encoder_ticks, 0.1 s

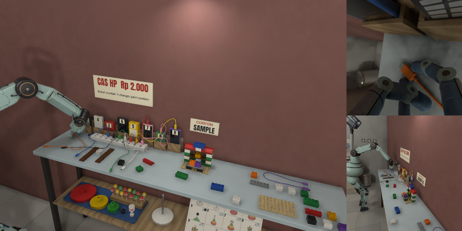R joints 42 57 74 57 63 50, 541 -279 22, 43 54 -72, -44 -57 -69, 30, tips 0 28 103, 18 10 147, -18 10 147. Torso joints 282. Base. Camera -866 -1158 829, 91 13 -39, 15 -99 4
2524,2697,2884,2700,2767,2617,30,0,28,103,18,10,147,-18,10,147,282,0,0,2048

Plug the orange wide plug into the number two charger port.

2523,2706,2867,2689,2779,2618,30,0,28,103,18,11,147,-17,10,147,282,0,0,2048
